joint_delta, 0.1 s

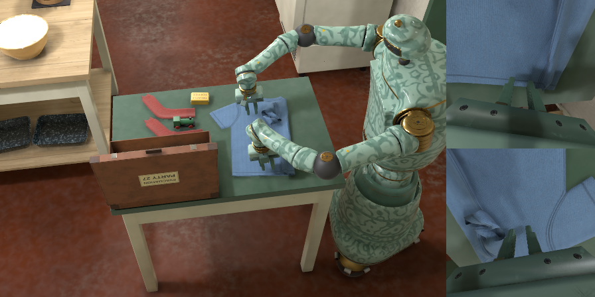R joints 101 14 -110 54 -102 96 -83, 609 -144 39, -14 0 -99, 99 1 -14, 22. L joints 93 24 -93 71 128 -109 -8, 556 149 35, -21 0 -98, -98 -1 21, 26. Torso joints 252. Base. Camera 687 1314 1542, 2 -64 -77, -100 -1 -2

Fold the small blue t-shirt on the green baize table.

R507506505514487476523505 L509519507541463523511500 B500500500
